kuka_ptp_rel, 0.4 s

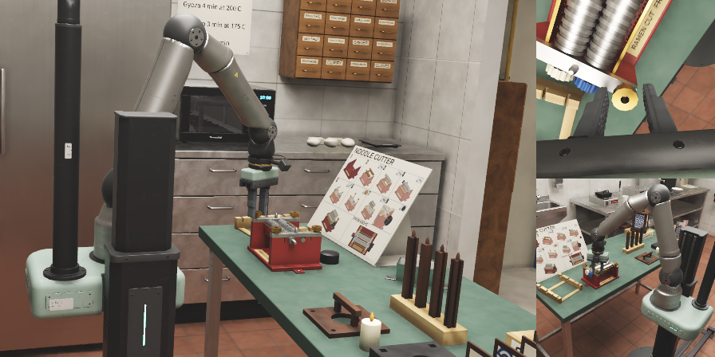R joints 85 14 15 122 -5 44 -97, 169 -382 964, 1 0 -100, -50 87 0, 35. Torso joints 510. Camera -1562 329 1407, 90 -38 -18, -38 -92 7

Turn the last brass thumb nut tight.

PTP_REL {A1 0.12, A2 -0.02, A3 0.14, A4 0.02, A5 -0.01, A6 0.04, A7 -1.63}
GRIP(0.3)
